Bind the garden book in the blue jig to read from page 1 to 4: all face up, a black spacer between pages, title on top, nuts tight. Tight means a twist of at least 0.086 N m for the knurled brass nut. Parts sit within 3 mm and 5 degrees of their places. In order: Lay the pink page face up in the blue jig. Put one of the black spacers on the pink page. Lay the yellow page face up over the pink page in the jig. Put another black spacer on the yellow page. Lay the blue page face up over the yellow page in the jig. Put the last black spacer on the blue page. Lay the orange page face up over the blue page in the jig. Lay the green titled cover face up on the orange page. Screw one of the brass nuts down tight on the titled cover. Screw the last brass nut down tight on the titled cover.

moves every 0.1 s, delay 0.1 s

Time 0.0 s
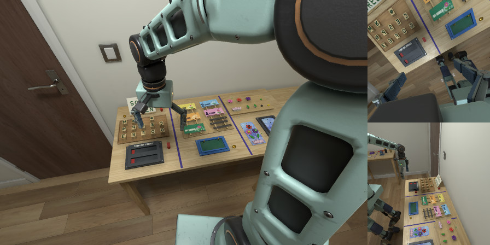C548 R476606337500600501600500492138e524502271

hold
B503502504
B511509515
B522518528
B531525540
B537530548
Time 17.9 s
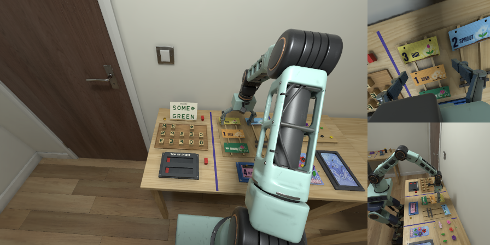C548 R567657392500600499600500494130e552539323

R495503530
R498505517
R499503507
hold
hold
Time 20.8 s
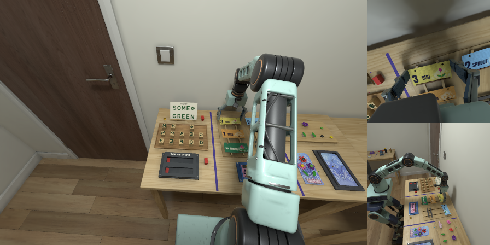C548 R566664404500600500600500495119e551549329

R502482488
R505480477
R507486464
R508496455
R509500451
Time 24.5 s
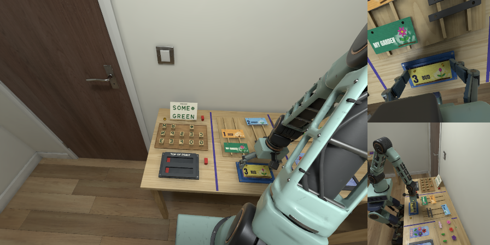C548 R580664326498600500600502495120e562515292

hold
hold
R500497500
R500492500
R503486504
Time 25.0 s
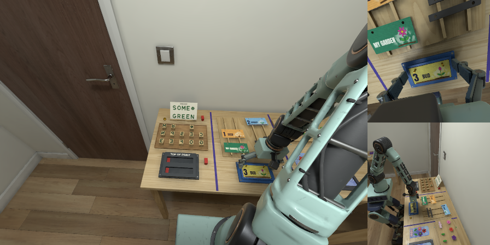C548 R580663326498600500600502495130e561514290

R510481512
R518484522500499500497
R525494531500499499500
R529501537500499499496
R530502538500499499500
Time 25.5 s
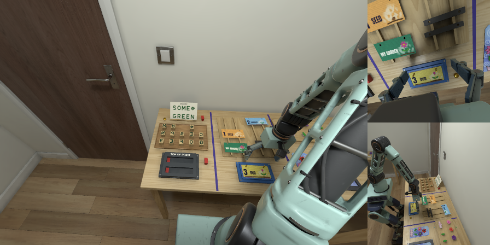C548 R588656337498600500600502496125e564517293

R529502535500499499497
R525502532500499499500
R520503525501499499500
R513505516
R506505507
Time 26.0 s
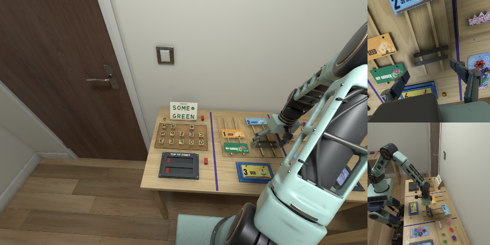C548 R602658354499600500600501498122e570526301

hold
hold
R500500500
hold
R500501500
R500503500
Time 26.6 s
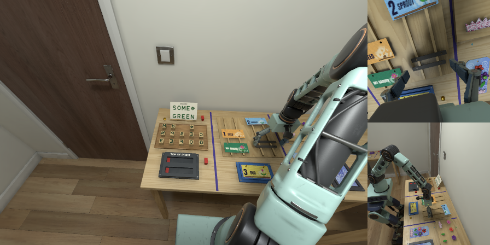C548 R603659355500600500600500498122e571526302

R500507500
R500510500
R500511500
R500508500
R500504500
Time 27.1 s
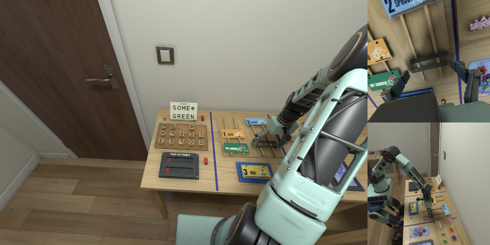C548 R603663355500600500600500498122e572529304

hold
hold
R500501500500500500483
hold
R500500500
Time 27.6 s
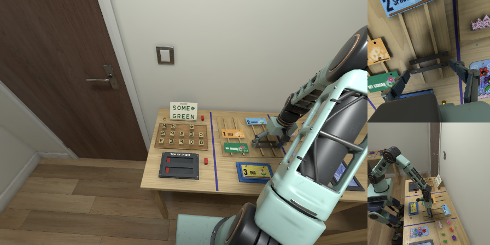C548 R603664355500600500600500498110e572529304

hold
R500499500
R500494500
R499488498500500500494
R493482491
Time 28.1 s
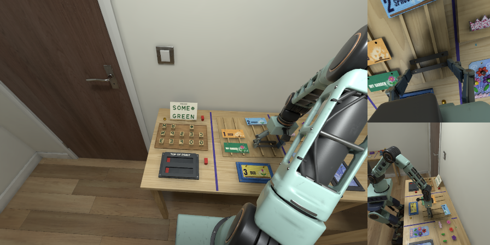C548 R602660354500600501600500498109e571527303

R485481482
R476487471500501500500
R470496465499502500500
R469500462499502500500
R470501463
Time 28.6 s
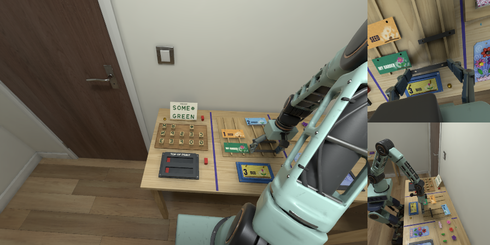C548 R588656337501600501600499495109e562516293

R474502469499501501500
R480503477499501501500
R488505486
R493507492
R497505497500501500500
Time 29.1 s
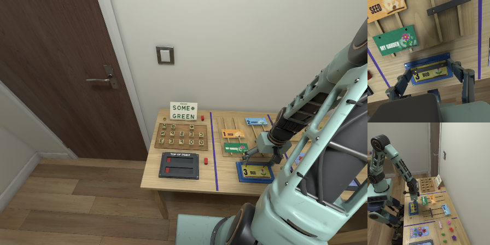C548 R580658328500600500600500494109e558512289

hold
R500500500500500500500
hold
hold
hold
R500501499
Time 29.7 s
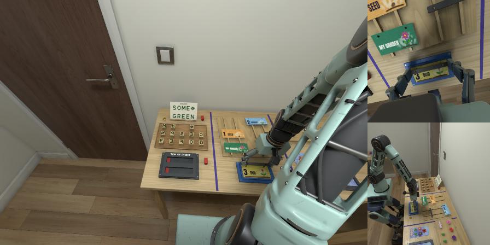C548 R580659328500600500600500494109e558513289

R499503498
R498504498
R499504500
R500504500
R500504500
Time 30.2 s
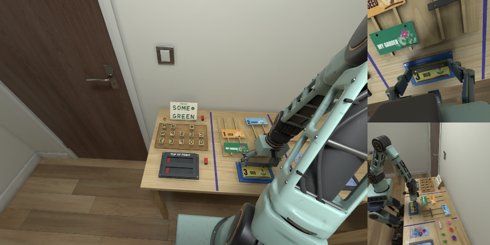C548 R580661327500600500600500494109e559513291

R500504500
R500504500
R500504500
R500505500
R500505500
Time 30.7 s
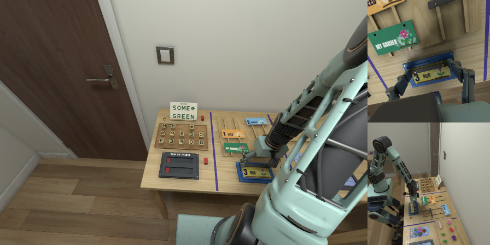C548 R580662327499600500600501494110e560514292

hold
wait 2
R500500500
R500499500
R500501500
R500503500
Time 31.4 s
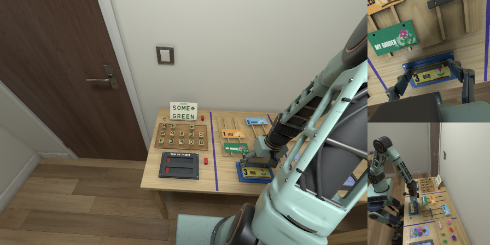C548 R580663327500600500600500494109e560514292

hold
hold
hold
R500500500500500500511
hold
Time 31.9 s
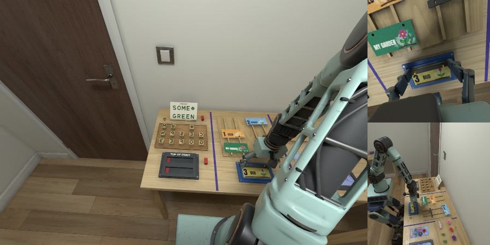C548 R580663327500600500600500494110e560515293

hold
hold
R500499500
R500493500
R501487503
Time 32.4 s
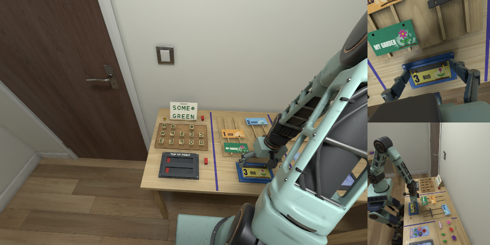C548 R579662327500600500600500494120e559514292

R505485515
R510486530500499500503
R514492542
R516498549500499500503
R516501552500499500500
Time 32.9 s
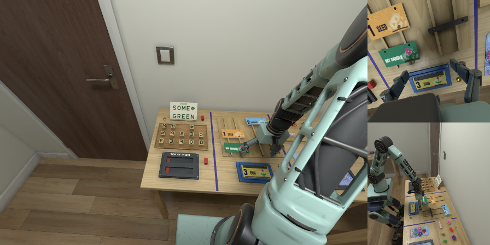C548 R586657347500600500600500495125e560517296

R516501550500498500500
R516501550
R516501551501499500503
R516501551501498500500
R517501551
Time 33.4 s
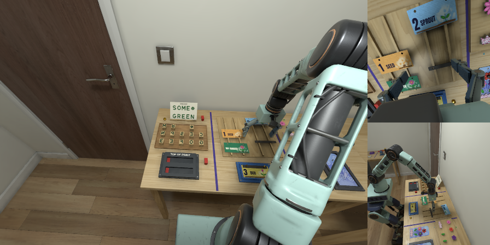C548 R594657372499600499600501498128e566531311

R517501552501499499500
R517501551501499499504
R516501548502498499500
R515501543
R511503531501499500500
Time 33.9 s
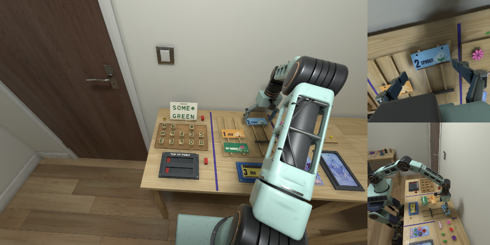C548 R603658398500600499600500501132e570553324

R506504519
R503503508
hold
R501500500
hold
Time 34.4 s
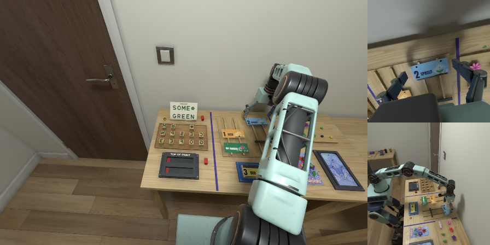C548 R604659403500600500600500502132e570560327

hold
R500503500
R500506501
R500510500
R500512500
R500511500
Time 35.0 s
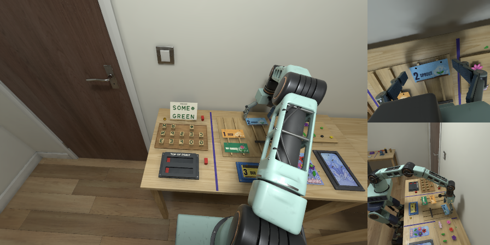C548 R604663403500600500600500502132e571562328

R500507500
R500503500
hold
R500500500501500500482
R500500500
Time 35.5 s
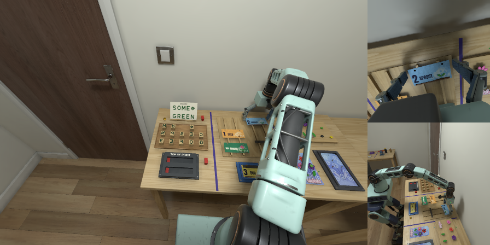C548 R604665403500600500600500502132e571563328

hold
hold
hold
hold
R500499500
R500494500
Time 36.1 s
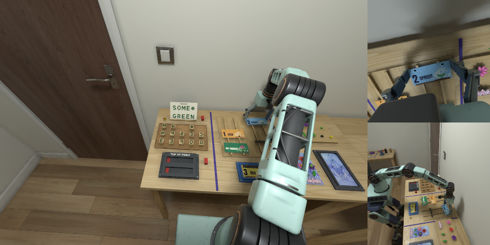C548 R604665403500600501600500502119e571563328

R500488498
R496482488
R492481476
R488486463499501500500
R485495455499502500500
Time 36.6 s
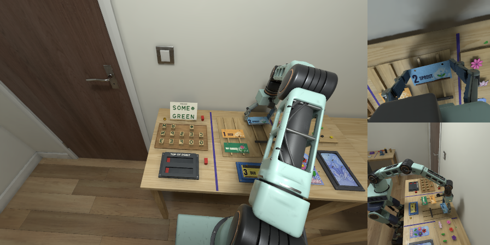C548 R602657396500600501600500501119e569547321

R484500451
R484501450499501500500e496466474
R484501450
R484500450499501501500
R484500451499502501500
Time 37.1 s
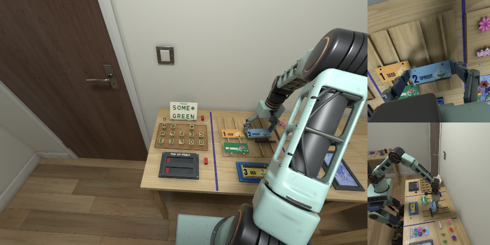C548 R594657370501600501600499499119e565527307

R484501451
R485501451498502500500
R485500451
R485500453499501501500
R486500456500501501500
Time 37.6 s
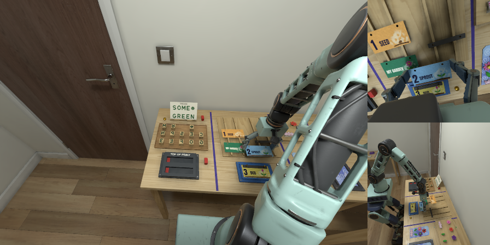C548 R585657343501600501600499496119e560516294

R489501463
R491503473499501500500
R494506482
R497507490
R499505495
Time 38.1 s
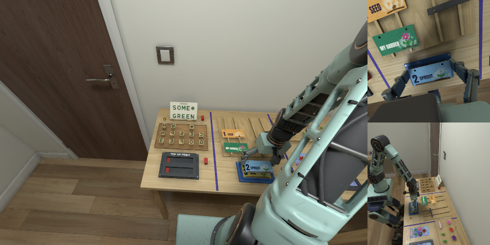C548 R580659327500600501600500494119e559512289

hold
hold
hold
R499501500500500501500
R499502500500499502500
R499503499500499502500
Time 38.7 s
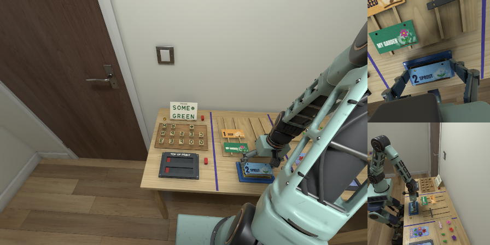C548 R580660326499600500600501495119e560513289

R499505499
R500505500
R500505501
R500505500
R500505500
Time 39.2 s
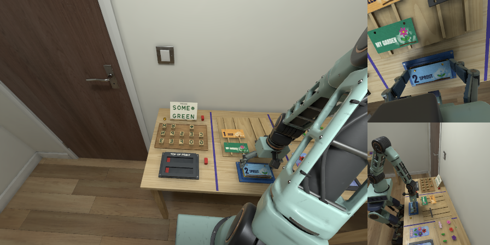C548 R579662326498600500600502495119e562514291

R500505500
hold
hold
hold
R500498500
